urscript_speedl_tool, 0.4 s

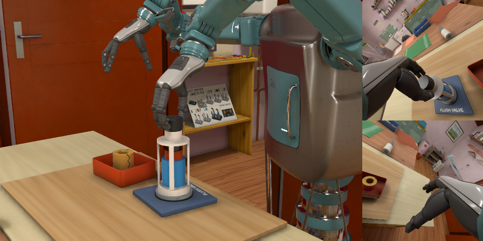R -148 186 1309, 0 100 0, -98 0 -22, 96, tips 15 -12 123, 21 106 124, 4 106 125. L -20 251 973, 0 100 1, 57 0 82, 50, tips 16 -14 124, 21 -79 125, 4 -80 126. Base. Camera 447, 0 25 97, 100 1 0

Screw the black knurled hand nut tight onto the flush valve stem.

speedl(in_tool([0.000, 0.000, 0.000, 0.00, 0.00, 0.00]), a=5) # right
rq_move(0) # right
set_thumb([0.000, 0.000, 0.000]) # right
set_index([0.000, 0.000, 0.000]) # right
set_middle([0.000, 0.000, 0.000]) # right
speedl(in_tool([-0.001, -0.001, -0.001, 0.00, -0.01, -1.82]), a=5) # left
rq_move(130) # left
set_thumb([0.000, -0.002, 0.000]) # left
set_index([0.000, 0.004, 0.000]) # left
set_middle([0.000, 0.004, -0.001]) # left
set_base([0.000, 0.000, 0.000])
